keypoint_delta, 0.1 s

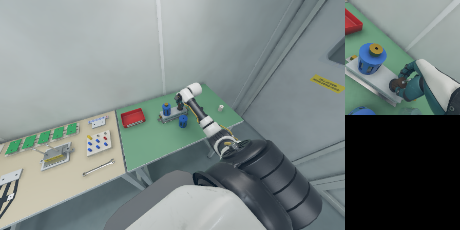R 55 604 604, 0 100 0, -49 0 87, 25, tips 16 26 124, 24 64 125, 6 66 125, -10 40 64, -21 40 57. Base. Head -34 50. Camera 701, 0 77 64, 100 0 0

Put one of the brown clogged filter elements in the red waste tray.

R501485500492500514506500488t501515496i499494499m500493498r500500497l501500498 B500500500
